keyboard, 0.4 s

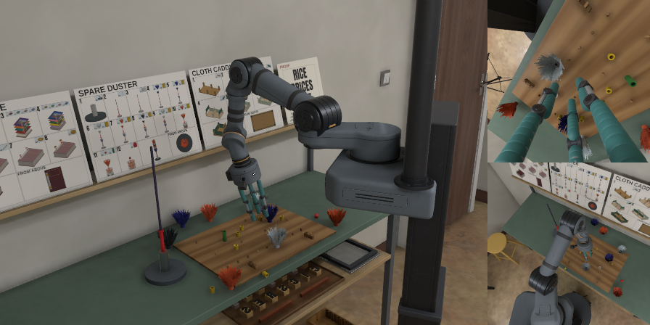R 22 759 1530, 25 97 2, -80 22 -56, 39. Base. Camera 888, -1 35 94, 100 4 0

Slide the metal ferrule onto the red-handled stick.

> d34 f5 w25 k8 e27 j7
